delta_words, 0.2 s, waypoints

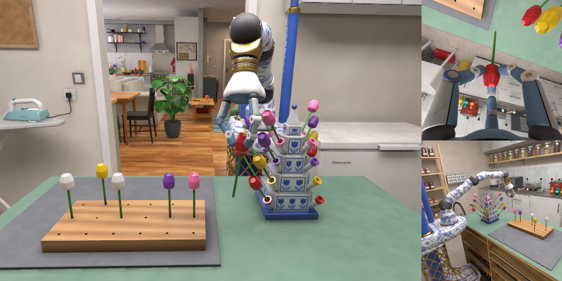R 74 164 555, -2 93 -36, 99 -4 -15, 27, tips 0 -22 146, 19 11 146, -18 10 146. Base. Camera 452, 0 28 96, 100 -1 0

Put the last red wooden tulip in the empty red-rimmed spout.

R right 101 up 6 away 13 tipaway 4 cw 1 tipleft 4 close 14t500508497i489494495m511494495 B500500500
